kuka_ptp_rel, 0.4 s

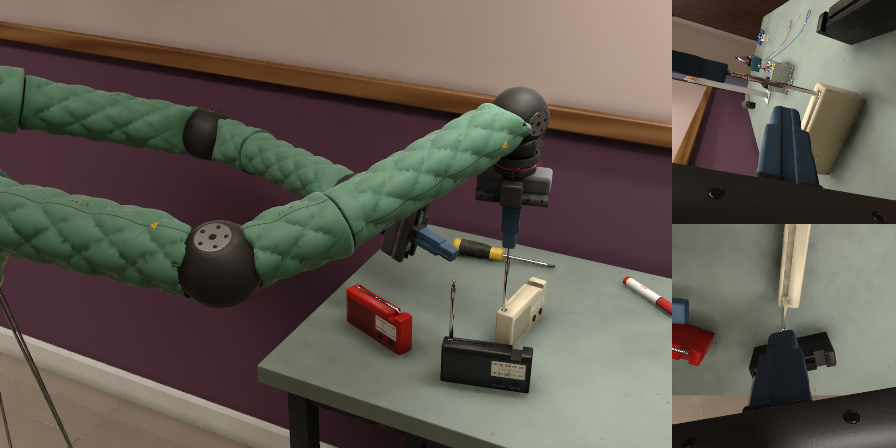R joints 85 42 -67 61 77 -105 138, 983 -483 202, 0 0 -100, 85 -53 0, 0. L joints 73 3 -80 75 -151 22 -42, 916 -401 146, 55 -81 -21, -19 12 -97, 0. Torso joints 624. Camera 377 -1641 886, 24 86 -45, 96 -27 -2

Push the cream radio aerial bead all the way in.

R: PTP_REL {A1 -0.80, A2 0.06, A3 0.09, A4 0.05, A5 -0.25, A6 0.66, A7 -0.07}
L: PTP_REL {A1 0.02, A2 -0.03, A3 -0.04, A4 -0.09, A5 0.05, A6 -0.05, A7 -0.02}
